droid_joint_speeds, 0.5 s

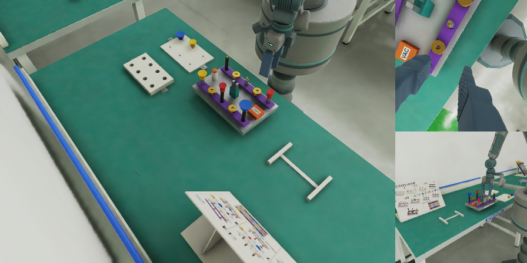R joints -25 20 141 1 18 -83, 335 142 984, 0 1 -100, -96 -28 0, 44. Torso joints 281. Base. Camera 941 550 1652, -31 -45 -84, -79 61 -3

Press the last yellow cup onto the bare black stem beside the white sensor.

[0.68, 0.07, -0.06, 0.01, -0.02, -0.69, 0.51, 0.000, 0.000, 0.000, 0.000]
